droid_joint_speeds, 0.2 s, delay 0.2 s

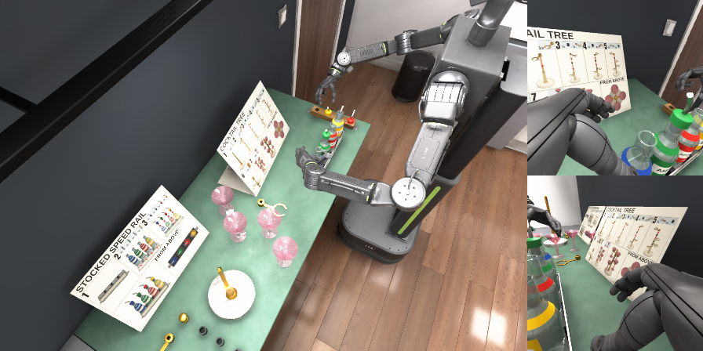R joints 41 29 -61 79 103 -45 -17, 485 6 156, -41 55 -73, 71 69 13, 54, tips 13 6 104, 20 72 105, 5 73 106, -8 34 55, -18 33 49. L joints -19 63 6 93 124 -55 -20, 405 352 201, -15 -76 -64, -98 19 0, 81, tips 13 11 103, 17 -89 104, 3 -90 105, -10 -90 102, -24 -88 86. Torso joints 881. Base. Camera 185 1083 1205, 29 -46 -84, -87 -49 -3

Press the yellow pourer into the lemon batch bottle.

[-0.01, -0.16, 0.13, -0.68, 0.13, -0.30, -0.57, 0.33, 0.000, 0.000, 0.000, 0.000, 0.000, 0.000, 0.000, 0.000, 0.000, 0.000, 0.000, 0.000, 0.000, 0.000, 0.000, 0.00, 0.00, 0.00, 0.00, 0.00, 0.00, 0.00, 0.00, 0.000, 0.000, 0.000, 0.000, 0.000, 0.000, 0.000, 0.000, 0.000, 0.000, 0.000, 0.000, 0.000, 0.000, 0.000, 0.000, 0.000, 0.000, 0.00]
